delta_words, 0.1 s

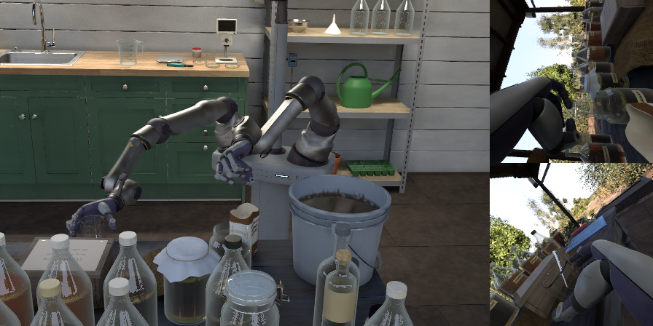R -428 796 1541, 24 17 -95, -97 -1 -25, 98, tips 16 -6 137, 28 108 138, 5 109 137, -17 109 134. L 9 612 1455, 39 52 -76, 73 33 60, 2, tips 17 -34 113, 25 -69 114, 6 -36 99, -11 -31 88. Camera 856, 1 35 94, 100 -3 0

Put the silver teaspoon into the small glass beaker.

R left 7 up 5 away 25 tipaway 0 close 1t500500500i500500500m500500500r500500500 L right 0t500500500i500499500m500500500r500500500
